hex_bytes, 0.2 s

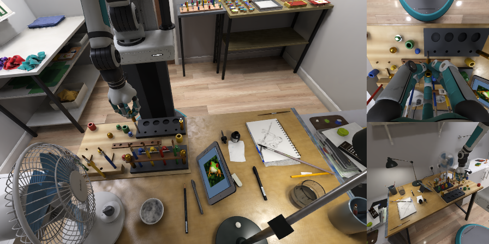R -260 504 494, 0 100 0, 63 0 -78, 9, tips 0 -11 146, 12 -3 145, 8 11 146, -8 11 147, -12 -4 146. Base. Camera 668, -5 76 65, 100 7 0

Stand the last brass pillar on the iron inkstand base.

7FD7F88277A87B97FFFFF8008008007FF7F07FE80080E80D800800800800800800800800800
